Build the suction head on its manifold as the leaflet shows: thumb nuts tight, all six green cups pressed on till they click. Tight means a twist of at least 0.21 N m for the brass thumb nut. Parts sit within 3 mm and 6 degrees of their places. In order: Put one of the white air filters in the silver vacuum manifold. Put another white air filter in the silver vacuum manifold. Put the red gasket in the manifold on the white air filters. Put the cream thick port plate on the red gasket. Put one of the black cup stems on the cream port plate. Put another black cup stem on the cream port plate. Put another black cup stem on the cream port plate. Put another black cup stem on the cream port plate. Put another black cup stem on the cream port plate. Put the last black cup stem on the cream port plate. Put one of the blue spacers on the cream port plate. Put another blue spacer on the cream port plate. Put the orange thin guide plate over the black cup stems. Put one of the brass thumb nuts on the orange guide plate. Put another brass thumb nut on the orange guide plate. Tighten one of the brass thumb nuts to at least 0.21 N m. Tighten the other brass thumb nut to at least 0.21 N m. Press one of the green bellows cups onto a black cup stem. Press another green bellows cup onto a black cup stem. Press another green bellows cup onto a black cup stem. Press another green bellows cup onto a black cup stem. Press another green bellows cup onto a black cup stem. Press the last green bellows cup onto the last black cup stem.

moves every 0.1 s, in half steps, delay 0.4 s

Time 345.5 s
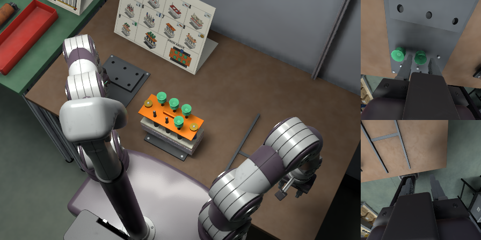C562 R576833366500600499585500447046e552712350 L413879485500600499585500447045e421762449

hold
hold
L500498498
L500498498502500500460
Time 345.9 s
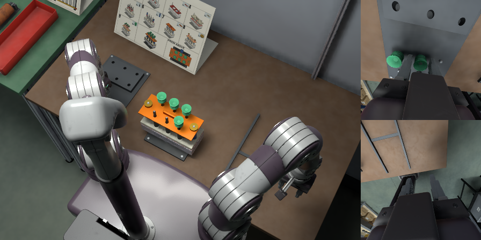C562 R576833366500600499585500447046e552712350 L413885485500600499585500447045e421769450

L500498498502500500460
L500498498500500500460
L500500498500500500490
L500498498500500500490
L500498498500500500490
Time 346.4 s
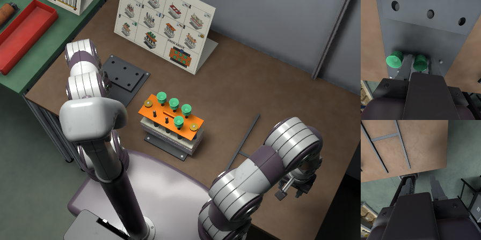C562 R576833366500600499585500447046e552712350 L413885485500600500585500447045e421768450

L500496498
L500482498
L503464495
L520442484
L540428470
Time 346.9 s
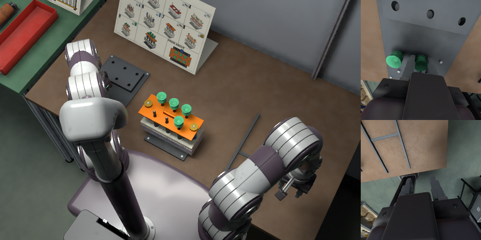C562 R576833366500600499585500447046e552712350 L413885485500600500585500447031e421768450

L559424458
L569426450
L571428446
L572428444
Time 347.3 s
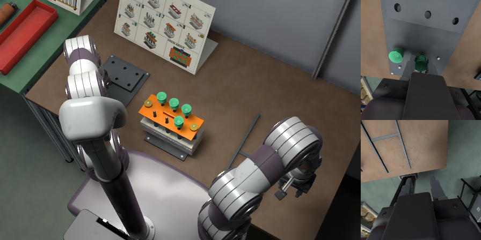C562 R575833366500600499585499447046e552712350 L415878484500600501585501447031e422761449

L572430444
L573430447
L573430447
L573430447
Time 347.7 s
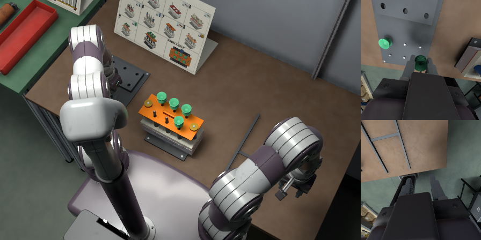C562 R576833366500600499585500447046e552712350 L428863475499600501585501447031e432743443

L574434445
L576440443
L581450440
L586460437
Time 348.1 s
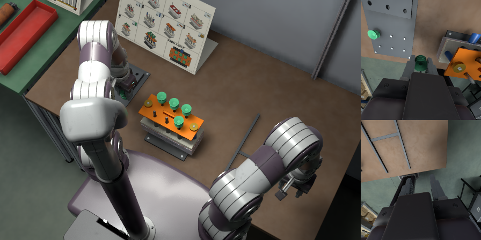C562 R576833366500600499585500447046e552712350 L446846462499600501585501447031e445725431

L588468436
L586472437
L571490448
L551508462
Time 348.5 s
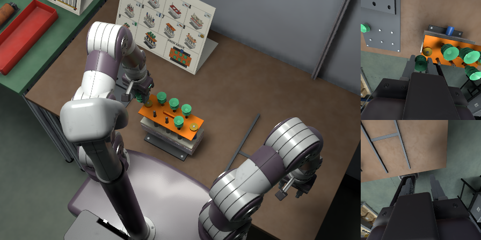C562 R576833366500600499585500447046e552712350 L460836452499600501585501447031e452717421

L526518477
L508520492
hold
L498504500
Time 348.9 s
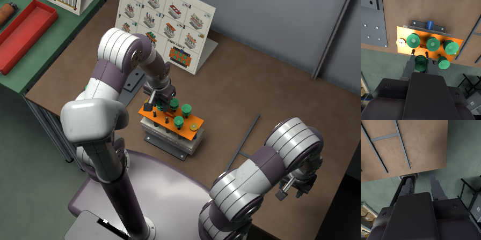C562 R576833366500600499585500447046e552712350 L478831440499600501585501447031e460712412

hold
hold
hold
hold
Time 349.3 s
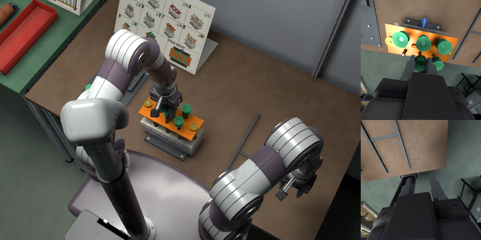C562 R576833366500600499585500447046e552712350 L481834437500600500585500447031e464715413

hold
hold
L496498499
hold
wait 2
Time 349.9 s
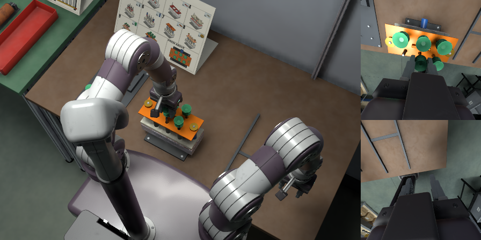C562 R576833366500600499585500447046e552712350 L481835437500600500585500447031e464715413

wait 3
L497500497
L495502493
L492502490
L492504490
L495508493
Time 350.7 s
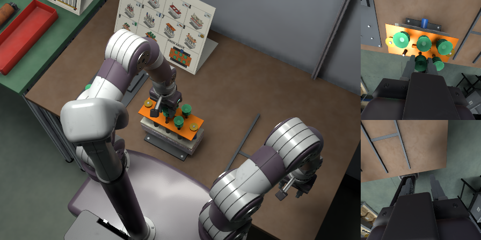C562 R576833366500600499585500447046e552712350 L481834437500600500585500447031e464715413

L497510497
L498510500
L498510500
L498510498
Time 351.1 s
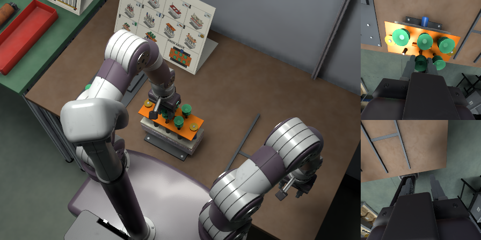C562 R576833366500600499585500447046e552712350 L480836436500600500585500447031e464715413

L498510498
L498508498
L498506498
hold
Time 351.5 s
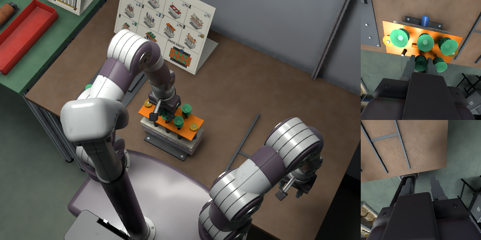C562 R576833366500600499585500447046e552712350 L480838436500600500585500447031e464717414

hold
hold
L498500500500500500500
hold
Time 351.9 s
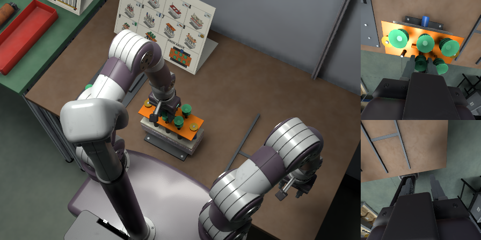C562 R576833366500600499585500447046e552712350 L480839436500600500585500447031e465718415

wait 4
L498498500
hold
L498498498500500500514
L498498498500500500508
hold
hold
hold
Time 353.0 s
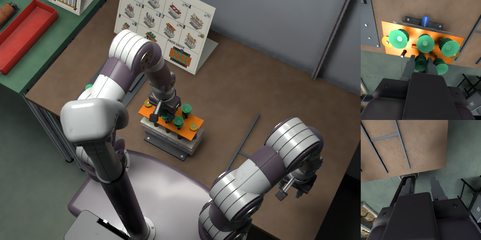C562 R576833366500600499585500447046e552712350 L480839436500600500585500447031e465718415

hold
L498496498
L498474498
L494450501
L472452516
L445470537
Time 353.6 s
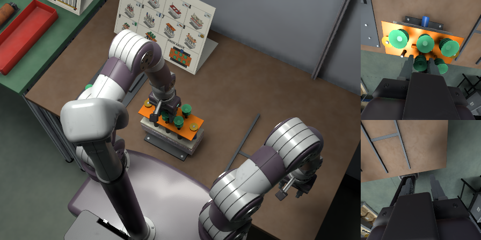C562 R576833366500600499585500447046e552712350 L480839436500600500585500447039e465718415

L425500553
L415526561
L413542560
L415548559
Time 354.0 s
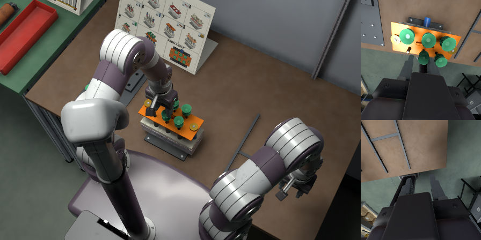C562 R576833365500600499585500447046e552712350 L476831438500600500584500446039e461713411

L416550557
L416552557
L416552555
L416554557
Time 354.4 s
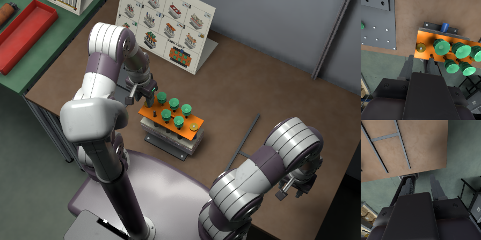C562 R576833366500600499585500447046e552712350 L459837451501600499585499447039e452716420

L416554557
L417556557
L418554555502500500500
L418554555
